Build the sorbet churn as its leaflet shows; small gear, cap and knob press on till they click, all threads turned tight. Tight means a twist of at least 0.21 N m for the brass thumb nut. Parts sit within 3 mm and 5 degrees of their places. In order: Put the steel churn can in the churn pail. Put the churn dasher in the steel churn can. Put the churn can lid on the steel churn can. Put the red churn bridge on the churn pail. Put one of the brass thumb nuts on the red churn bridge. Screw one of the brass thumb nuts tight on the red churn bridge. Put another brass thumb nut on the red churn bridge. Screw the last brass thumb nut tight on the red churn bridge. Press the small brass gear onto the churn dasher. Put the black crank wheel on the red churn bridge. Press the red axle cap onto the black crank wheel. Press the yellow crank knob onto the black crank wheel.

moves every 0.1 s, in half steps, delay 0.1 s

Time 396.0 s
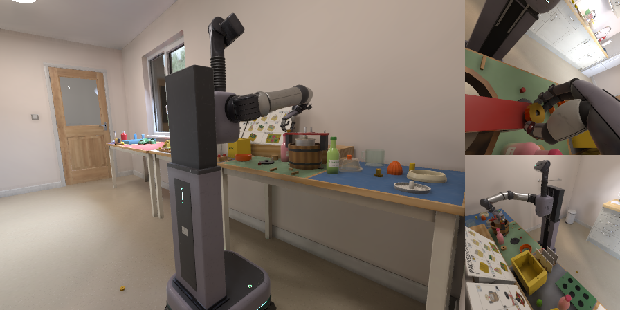C508 R582512574500600500400500502023t513521604i520558605m505556605r492534552e580470506

R499496498500654500500t502512497i499494499r500500498
R499498498501664502500t502514497i498493499m500494498r500500498
R497498499503666501500t503515496i498492499m500493498r500500498e501442376
R496498499505658503500t503516496i498491498r500501498
R494498502507646502500m500492497r500501498
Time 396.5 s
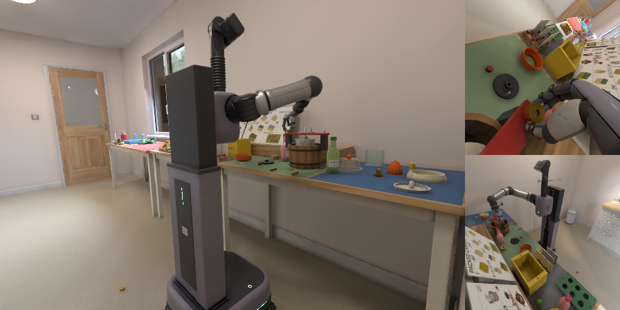C508 R583512574502600497447503585022t512522604i520558606m505556605r492534549e583461482

R494498502507636502500
R492498502504628501500
R494498502503626501500t503517495m500494498r500501499
R496498501502628499500
R498498501502634499500
